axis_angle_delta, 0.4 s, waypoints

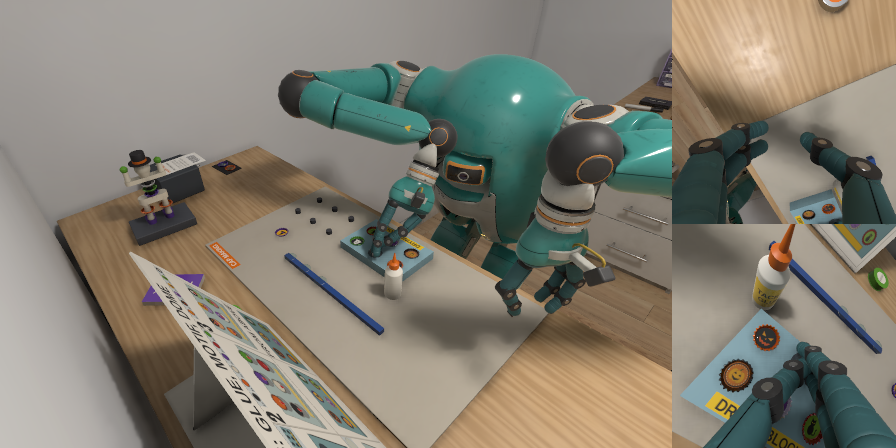R 415 34 43, 56 1 -83, 58 -72 38, 0, tips 0 24 140, 12 23 157, -12 25 158. L 428 319 117, 0 0 -100, 89 -45 0, 34, tips 0 26 146, 12 -25 147, -12 -25 147. Base. Camera 880 442 557, -51 -63 -59, -75 66 -5

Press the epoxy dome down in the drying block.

right position: -0.1 0.1 -0.1; rotation: 0.88 0.46 -0.08 0.1; thumb: 0.0 0.6 -0.6; index: 0.0 -0.7 0.0; middle: 0.0 -0.4 0.0
left position: 0.0 0.0 0.0; gripper: 3.5; thumb: 0.0 0.0 0.0; index: 0.0 0.0 0.0; middle: 0.0 0.1 0.0
base: 0.0 0.0 0.0
